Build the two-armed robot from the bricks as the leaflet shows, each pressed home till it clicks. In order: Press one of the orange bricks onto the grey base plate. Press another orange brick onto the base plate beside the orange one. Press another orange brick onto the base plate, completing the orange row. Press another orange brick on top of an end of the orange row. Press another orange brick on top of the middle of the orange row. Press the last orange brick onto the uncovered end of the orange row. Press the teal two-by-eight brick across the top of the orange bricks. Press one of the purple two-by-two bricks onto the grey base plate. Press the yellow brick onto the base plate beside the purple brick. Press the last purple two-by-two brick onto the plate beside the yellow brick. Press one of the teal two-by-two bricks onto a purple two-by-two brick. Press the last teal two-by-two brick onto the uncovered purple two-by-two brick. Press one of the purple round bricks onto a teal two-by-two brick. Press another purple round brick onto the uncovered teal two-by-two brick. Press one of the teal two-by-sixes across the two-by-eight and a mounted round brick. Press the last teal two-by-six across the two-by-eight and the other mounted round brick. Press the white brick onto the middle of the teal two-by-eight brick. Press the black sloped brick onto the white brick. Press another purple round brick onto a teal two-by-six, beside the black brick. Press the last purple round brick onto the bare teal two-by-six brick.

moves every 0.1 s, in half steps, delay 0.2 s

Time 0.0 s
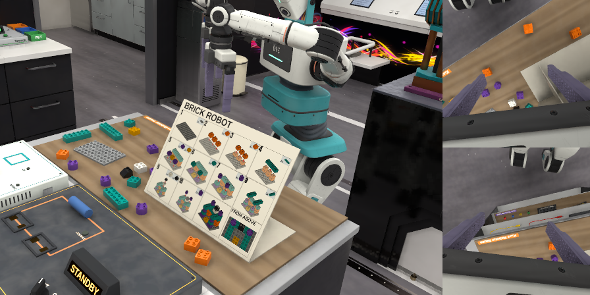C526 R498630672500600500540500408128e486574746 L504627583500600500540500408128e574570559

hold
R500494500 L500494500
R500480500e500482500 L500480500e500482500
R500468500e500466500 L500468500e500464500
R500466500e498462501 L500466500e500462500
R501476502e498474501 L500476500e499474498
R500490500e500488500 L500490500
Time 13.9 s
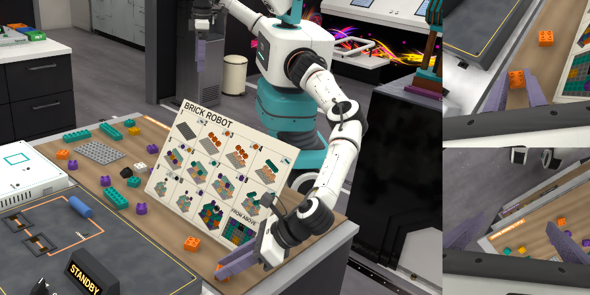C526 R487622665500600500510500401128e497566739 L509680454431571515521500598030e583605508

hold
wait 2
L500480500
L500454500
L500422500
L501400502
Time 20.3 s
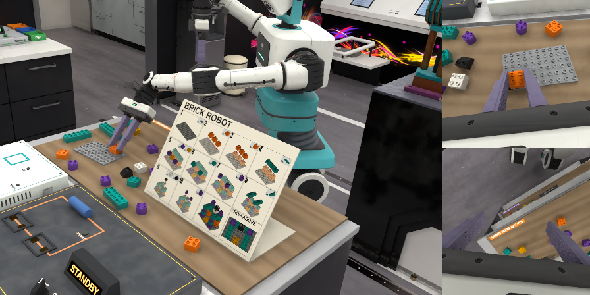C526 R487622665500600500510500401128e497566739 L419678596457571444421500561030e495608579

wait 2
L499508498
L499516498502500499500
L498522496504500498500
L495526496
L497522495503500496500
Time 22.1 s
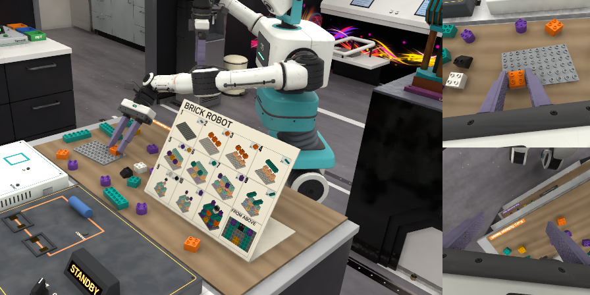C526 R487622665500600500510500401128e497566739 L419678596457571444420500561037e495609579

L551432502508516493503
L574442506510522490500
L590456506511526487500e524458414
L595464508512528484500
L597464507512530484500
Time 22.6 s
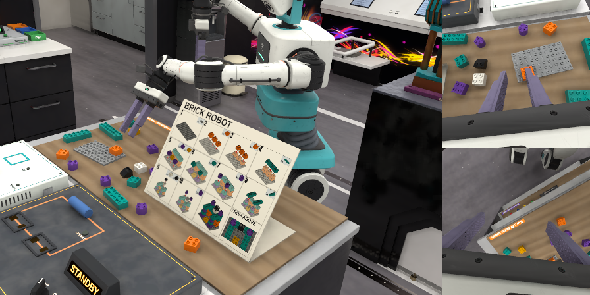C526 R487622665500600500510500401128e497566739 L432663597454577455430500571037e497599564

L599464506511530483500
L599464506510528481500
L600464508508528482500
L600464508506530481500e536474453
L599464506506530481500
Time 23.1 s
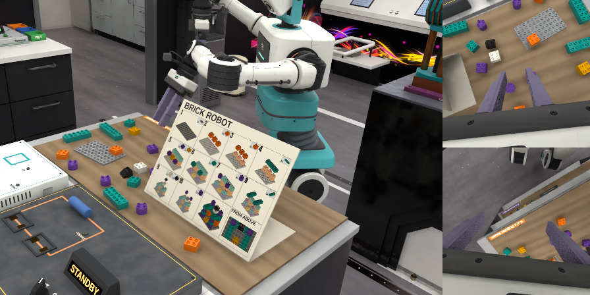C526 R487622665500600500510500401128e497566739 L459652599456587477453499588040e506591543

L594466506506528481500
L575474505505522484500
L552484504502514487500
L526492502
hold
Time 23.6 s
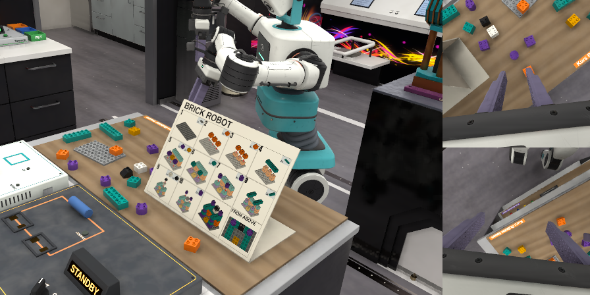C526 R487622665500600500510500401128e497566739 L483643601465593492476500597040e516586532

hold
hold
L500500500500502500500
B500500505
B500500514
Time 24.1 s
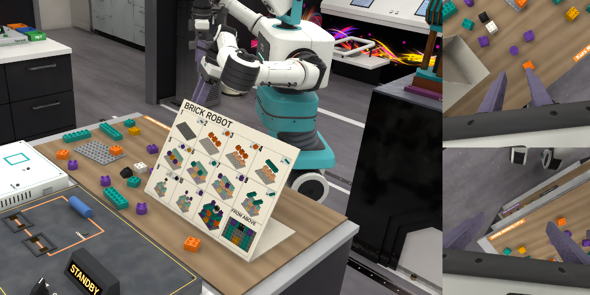C526 R487622665500600500510500401128e497566739 L485643601466594492478500597040e516585532

B500500525
B500500534
R501500497 B500500543
L502500499 B500500551
L502500499500498500500 B500500558
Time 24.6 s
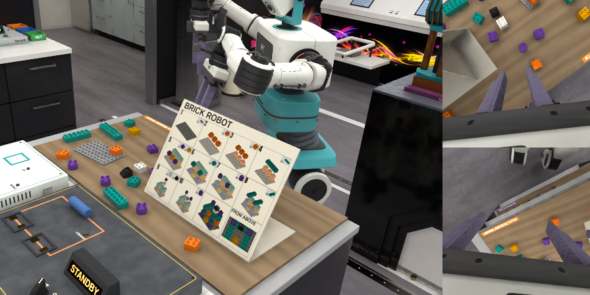C526 R485622657500600500519500402128e491566733 L489643593467594490470500595040e525585528

L501500497 B500500564
B500500569
R499500498 B500500574
B500500577
B500500578
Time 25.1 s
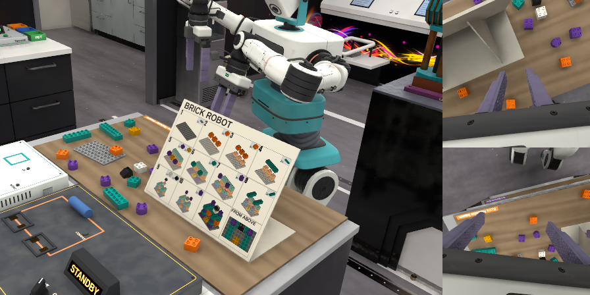C526 R485622634500600500542500409128e473566710 L505643573471594482447500585040e553585518

B500500578
B500500577
B500500574
B500500571
B500500566
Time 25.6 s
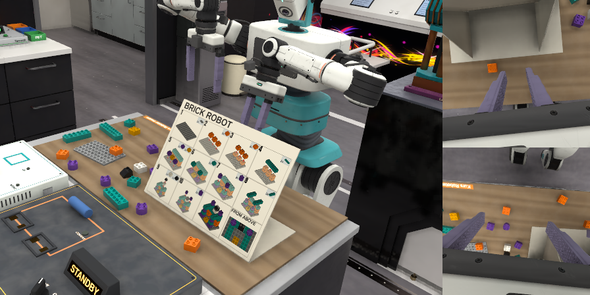C526 R493622607500600500567500426128e459566676 L530643554477594474424500565040e593585517

B500500560
B500500553
B500500545
R499500503 L498500501 B500500537
B500500528
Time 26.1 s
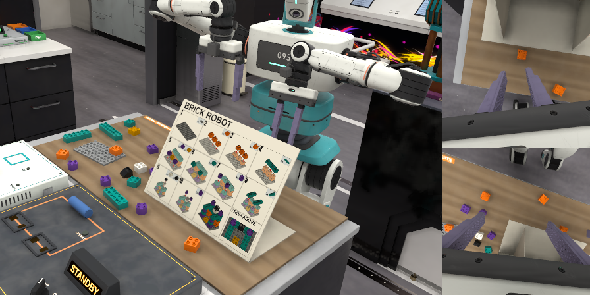C526 R505622588500600500583500444128e455566646 L553643546484594469411500545040e624585525

B500500518
R498500501 L498500501
hold
hold
hold
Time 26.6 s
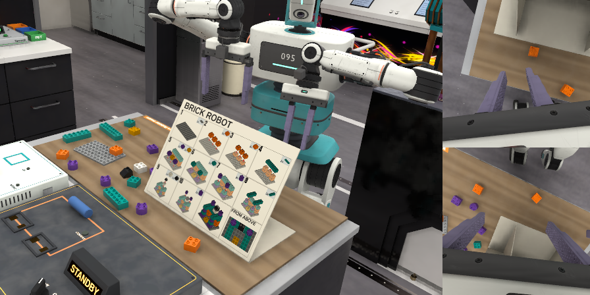C526 R509622583500600500587500450128e455566635 L560643544487594468408500539040e635585529

hold
R508520498500506500460 L514496492
R519544497500514500460 L529490482
R531568495500524500460 L547484470
R537586493500530500500 L563480461
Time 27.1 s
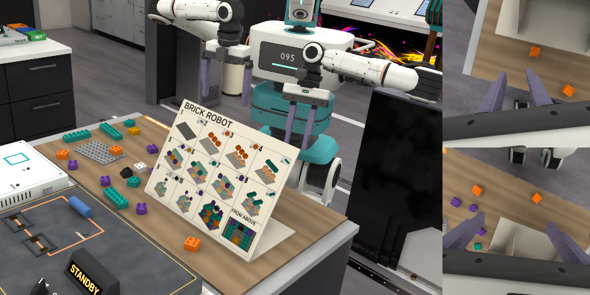C526 R510625583500600500585500447128e455567634 L562642543487594468408500539040e636585529

R541596492500532500500e513520461 L572478457
R543596491500532500460 L572476457
R541596492499532498462 L571476459
R541596492499534498500 L565478460
R541596492499534498500 L549484469
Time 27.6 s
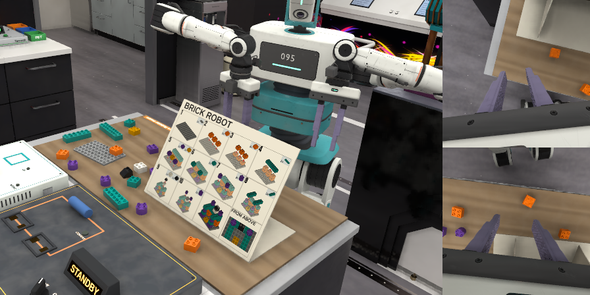C526 R521650581499600501566501425056e459573624 L580636532486594468408500539040e659588536

R537590493498530501500e529534453 L534490479
R527572495498522501500e522526465 L518496491
R516548496499512498500 L504498498
R506524499499506498500
hold
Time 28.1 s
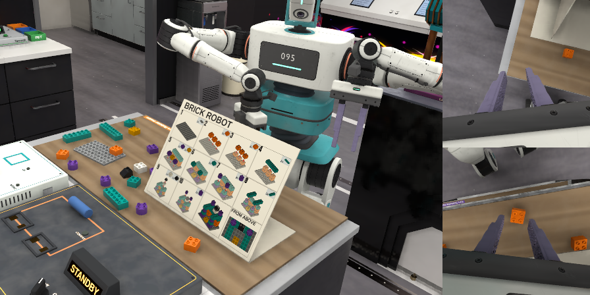C526 R530674579500600500544501410050e466582611 L590633526486594468408500539040e671590544

hold
hold
hold
hold
R500514500
R501528497
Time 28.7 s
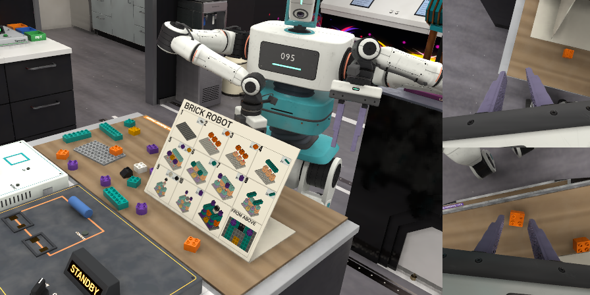C526 R531675579500600500543500410050e466584610 L590633526487594468408500539040e671590544

R501532497
R500530500500498500465
R500518500
R500508500
R500502500
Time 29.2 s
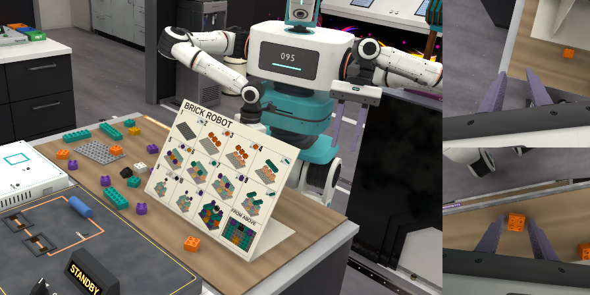C526 R531682579500600500543500410050e467588609 L590633526487594468408500539040e671590544

hold
hold
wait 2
R500478500
R494454501500502500500
R468442508500510500500
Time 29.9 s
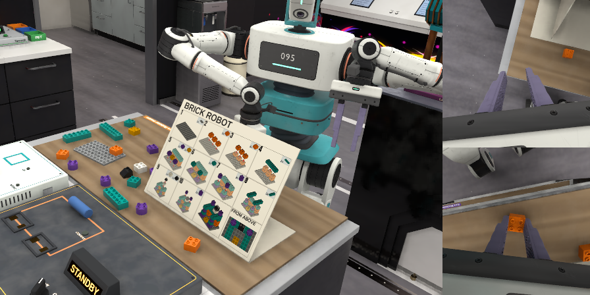C526 R531682579500600500543500410030e467589609 L590633526487594468408500539040e671590544

R437444514500516500500
R413464520502522499500e446476577
R400488522503526501500 L500500500
R395498525501528502500
R394498523501528502500
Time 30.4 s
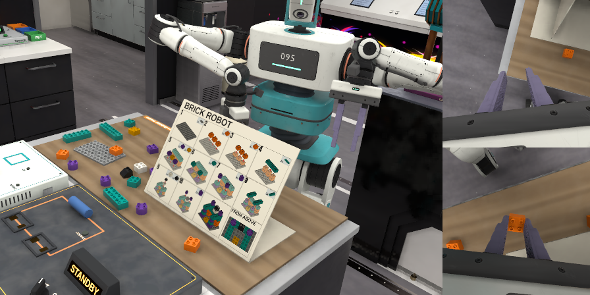C526 R515670582501600500530500405030e457581622 L590633526487594468408500539040e671590544

R395498525501528502500
R394498523501528502500
R394498523501528502500e478506582
R394496523501528502500e484508579
R395498525501528502500e489512572
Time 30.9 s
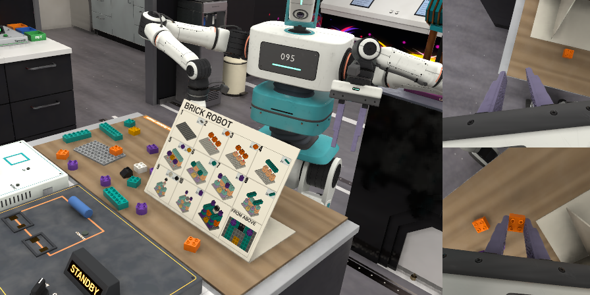C526 R486669589501600500504500400030e445584647 L590633526487594468408500539040e671591544

R394498523501528502500e494510565
R394498523501528502500
R397496524501526502500
R396496522499526503500
R394498523499528503500
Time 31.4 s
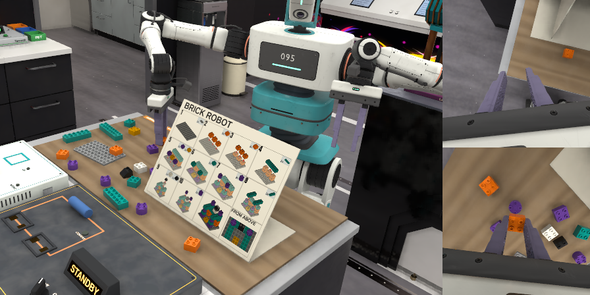C526 R456668595501600500477501403030e442587667 L590633526487594468408500539040e671591544

R394498523501528502500
R396498522500528500500e501500511
R396498522501528502500
R399502523499526503500
R419524519499520503500
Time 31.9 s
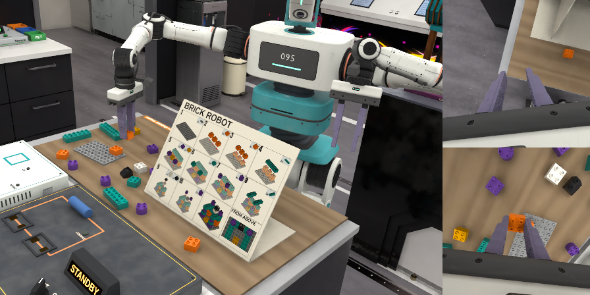C526 R427668602501600500452501413030e443590674 L590633526487594468408500539040e671590544

R445546512501514502500
R472550504501508502500
R491540500
R498522501
hold
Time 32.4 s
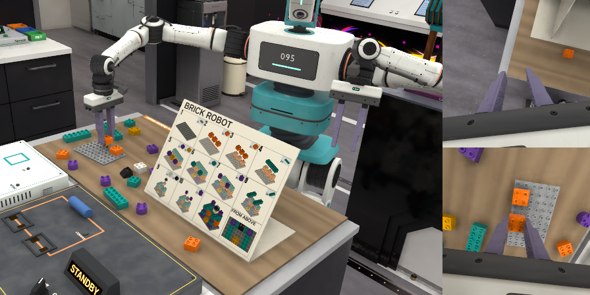C526 R411677605500600500439501421030e442592672 L590633526487594468408500539040e671590544

hold
hold
R503502496
R503504494
R502506495
R500508500
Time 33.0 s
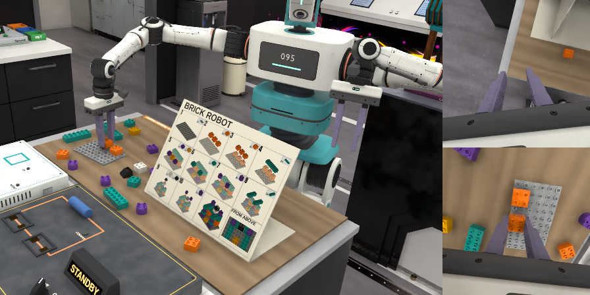C526 R411679605500600500439500420030e442593671 L590633526487594468408500539040e671590544

R501508502
R500508500
R500506500
hold
hold
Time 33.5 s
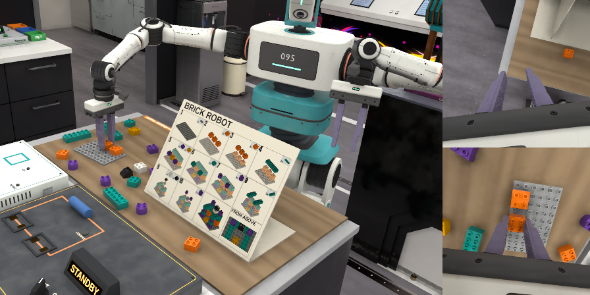C526 R411680605500600500439500420030e442594670 L590633526487594468408500539040e671590544

R500512500
R500520500
R500526500
R500528500
R500530500
hold
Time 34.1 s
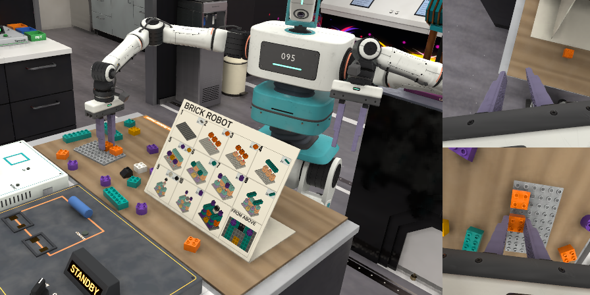C526 R411681605500600500439500421030e442594670 L590633526486594468408500539040e671590544

hold
R500516500
R500504500500500500510
R500502500
hold
hold
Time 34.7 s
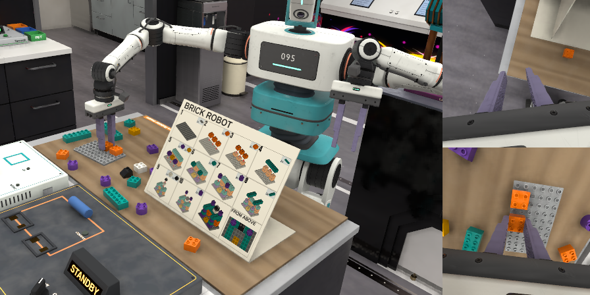C526 R411681605500600500439500421030e442594671 L590633526487594468408500539040e671591544

R499494498
R499478498e502486504
R494460497501496502500
R467452486503484505500
R437458472507470508510
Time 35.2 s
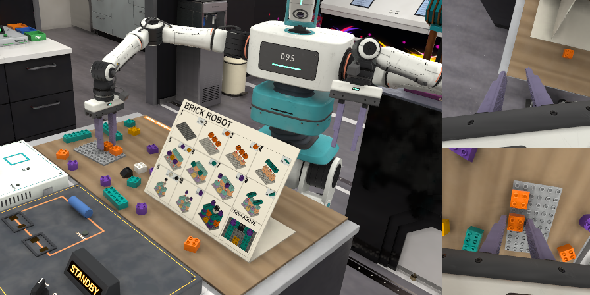C526 R411679604500600500439500421040e442593671 L590633526487594468408500539040e671590544

R417480460508460511500
R407500455509454516500
R403508455505454518500
R407510455505456518500
R430516467503466514500
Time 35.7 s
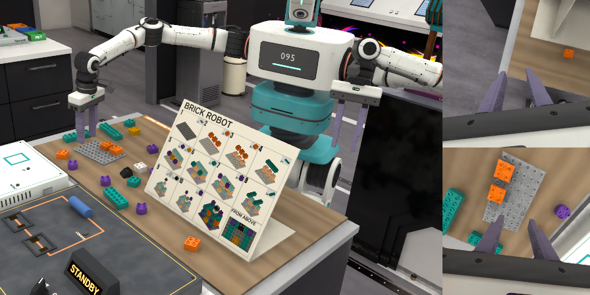C526 R394671596490599504465500406050e443592655 L590633526487594468408500539040e671590544

R456518478501478511500
R476512490
hold
hold
hold
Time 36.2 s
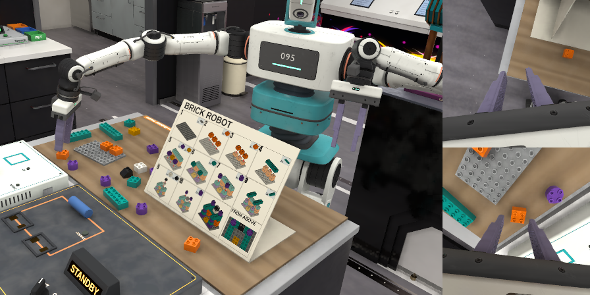C526 R378675589480598502491500400050e447598637 L590633526487594468408500539040e671590544

R501514497
R502528495
R502532495
R501528497500498500464
R500518500
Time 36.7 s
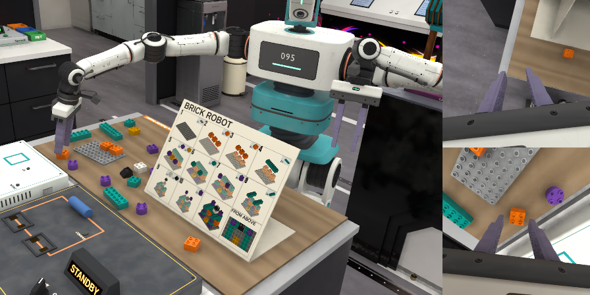C526 R378678588479598502491500400050e447600636 L590633526487594468408500539040e671590544

R500508500
R500502500
hold
hold
hold
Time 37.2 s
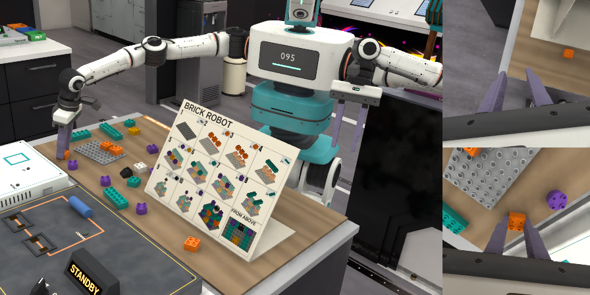C526 R378682588479598502492500400031e448603635 L590633526487594468408500539040e671590544

hold
R500482500
R502462504500502500500
R516448517500512500500
R531444533500524500500
R551464552499534498500e479450588
R565490565499542498500
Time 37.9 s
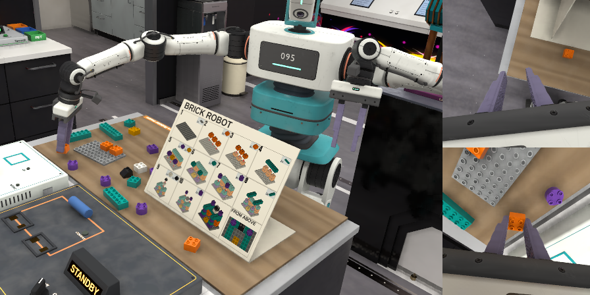C526 R379675589479598503488500401030e446597640 L590633526487594468408500539040e671590544

R570506571501546497500
R567508569501546497500
R555516556502538499500
R542524541502528499500
R524530523501516497500
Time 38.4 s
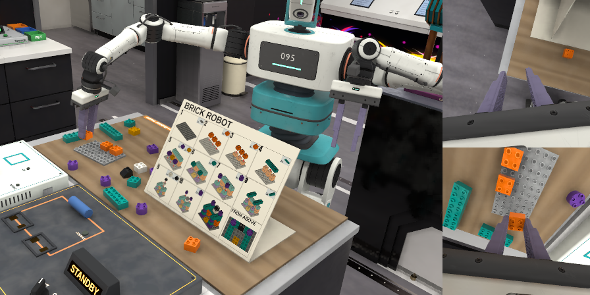C526 R395671606481598510451499413030e442589665 L590633526487594468408500539040e671590544

R509532509
R501520502500502500500
R500506500
hold
hold
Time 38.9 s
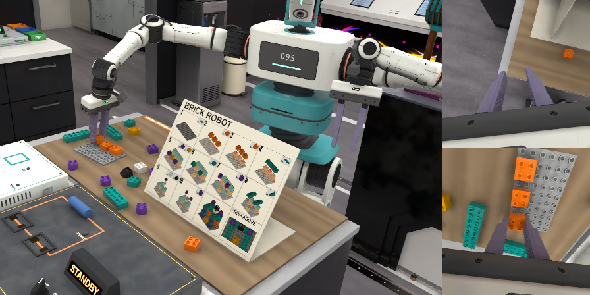C526 R401678612483598513439500421030e442591670 L590633526487594468408500539040e671590544

R500504500
R500510500
R500512500
R500510500
R500506500499498498500
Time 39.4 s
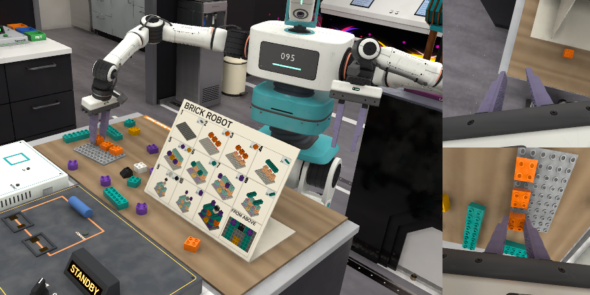C526 R401679612483598513439500421030e442592670 L590633526487594468408500539040e671590544

hold
hold
R500512500
R500520500
R498526501
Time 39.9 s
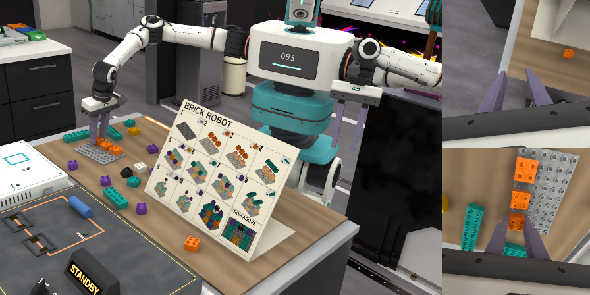C526 R401680612484598512440500420030e442592670 L590633526487594468408500539040e671590544

R498528501
R499530503
hold
hold
R498516501
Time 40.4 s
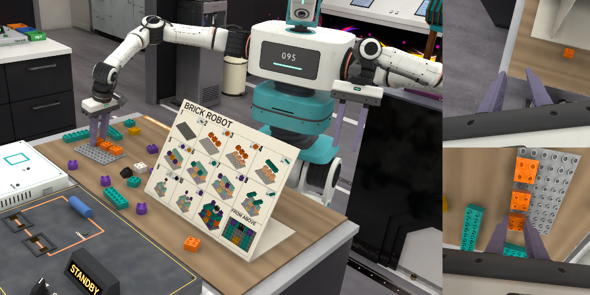C526 R401681612483598512440500420031e442593669 L591633526486594468408500539040e671590544

R500504500500500500510
R500502500
hold
hold
R500496500
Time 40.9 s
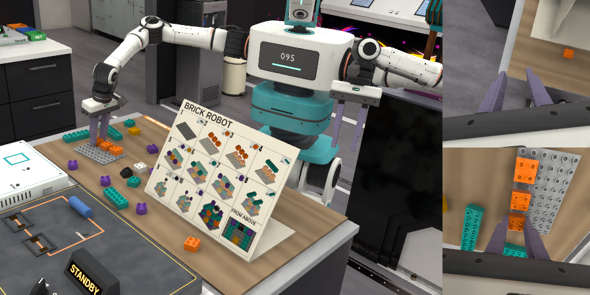C526 R401681612483598513440500420030e442593670 L590633526487594468408500539040e671590544

R502476499
R508456498499496498500
R539452497498480496500
R572458495497466495510
R595478494497456495500
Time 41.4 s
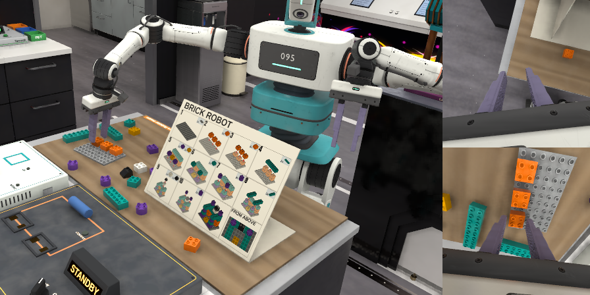C526 R402676612483598512441500420040e442591671 L590633526487594468408500539040e671590544

R606498495498450492500
R611506495499448489500
R611508495499448489500
R614508496499448489500
R614508496501448488500
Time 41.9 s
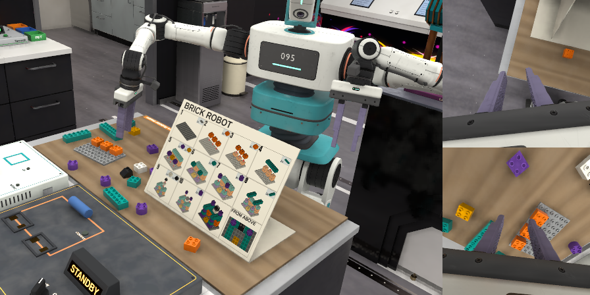C526 R428671611486599503479500402050e444593683 L590633526487594468408500539040e671590544

R612508497503448489500
R612508497503448489500
R612506497503448489500e494488472
R606506498503452489500e494482460
R579510498502464492500
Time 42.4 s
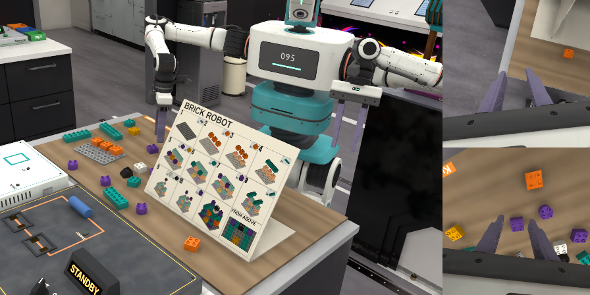C526 R459673610494600499529500404050e444593682 L590633526487594468408500539040e671590544

R548516501502478495500
R523512501501490497500
hold
hold
hold
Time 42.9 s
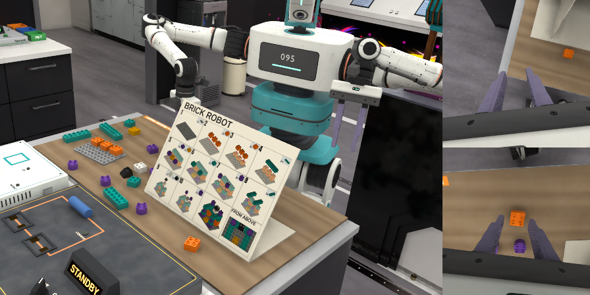C526 R477675610500600500556500417050e443591674 L590633526487594468408500539040e671591544

hold
R499516498
R499530498
R501532497
R499528498500498500464
R500518500
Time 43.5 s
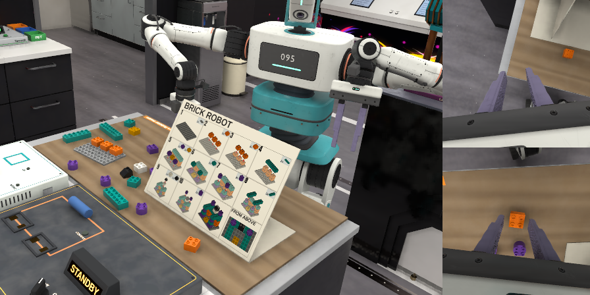C526 R477679609500600500556500417050e442592673 L590633526487594468408500539040e671591544

R500508500500500500500
hold
hold
hold
hold
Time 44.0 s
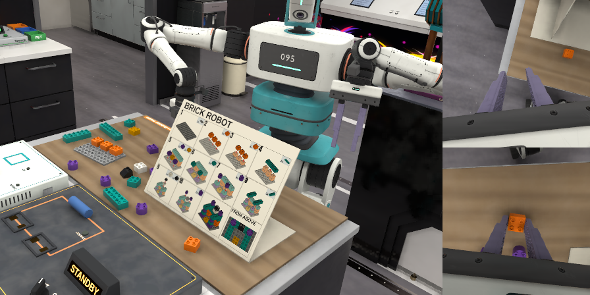C526 R477683609500600500556500417031e442593672 L590633526487594468408500539040e671591544

hold
R500478500
R496454500500504500500
R469442501500514500500
R440444503500528500500
R416464504500540500500
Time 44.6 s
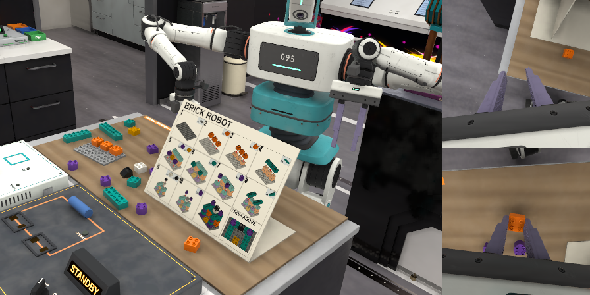C526 R476676609500600500554500416030e442592674 L590633526487594468408500539040e671591544

R400486504503548501500
R393494503501550502500e505504522
R394498505501550502500e504498516
R394498505499550503500
R395496504499548503500
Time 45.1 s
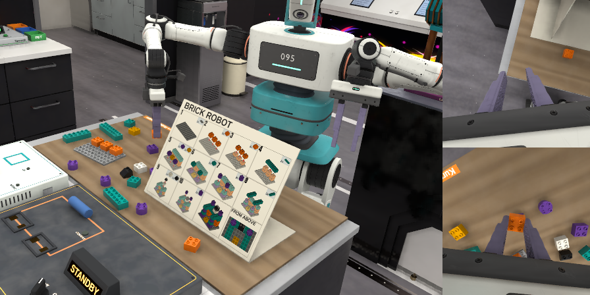C526 R451669610501600500515500401030e444593684 L590633526487594468408500539040e671590544

R394496502501550502500
R393498503501550502500
R394496505499550503500
R397496503499548503500
R411504503501542502500
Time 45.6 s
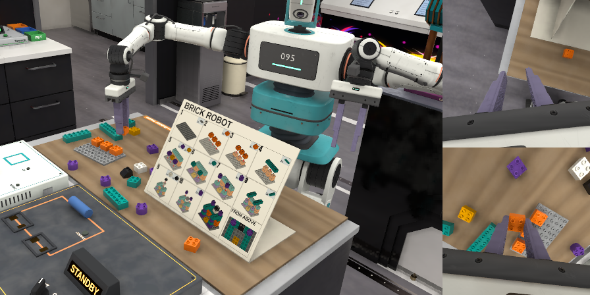C526 R421668611501600500467501406030e444593683 L590633526487594468408500539040e671590544

R426514501501534502500e496490463
R454526500499520503500e496498475 Le501496502
R481530499499508503500
R496522500
hold
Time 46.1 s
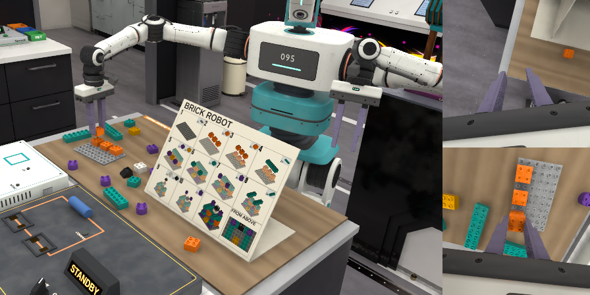C526 R402672612501600500440500420030e442592674 L590633526487594468408500539040e671590544

R500500500
hold
hold
R500506500
R500510500
R500512500
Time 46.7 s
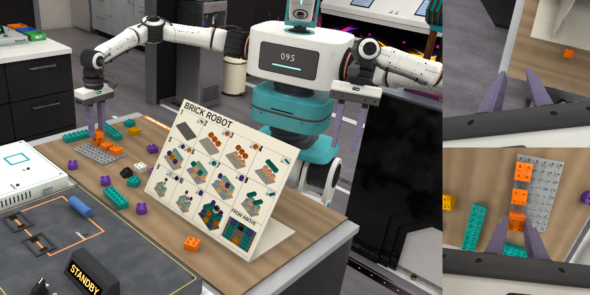C526 R401674612500600500439500420030e442593674 L590633526487594468408500539040e671590544

R500510500
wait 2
R500500500
R501498502
R501502502
R500506500
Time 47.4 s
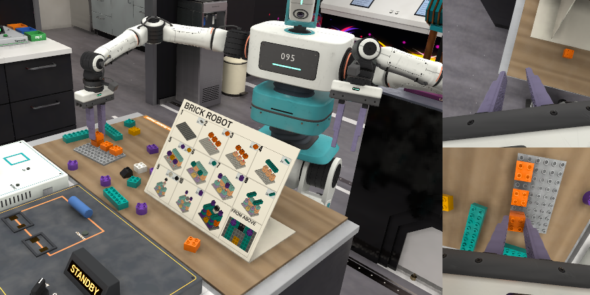C526 R402676612500600500439500420030e442593673 L590633526487594468408500539040e671590544

hold
hold
R500514500
R500522500
R500526500
